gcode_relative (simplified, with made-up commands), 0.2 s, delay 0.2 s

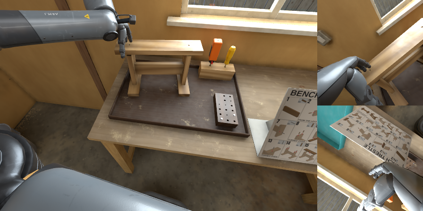R 615 -426 1239, 100 3 0, 0 0 -100, 90, tips 17 -7 124, 28 99 125, 6 100 124, -17 101 121. L 625 319 1115, 1 0 -100, -97 -23 -1, 96, tips 17 11 122, 29 -105 124, 6 -105 124, -18 -105 121. Base. Camera 120 22 1460, 57 17 -80, 29 -96 0

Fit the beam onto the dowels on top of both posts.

T1 G91 G1 X0.0 Y0.0 Z0.0 A0.0 B0.0 C0.0 S90.4
T2 G91 G1 X0.0 Y0.1 Z-9.4
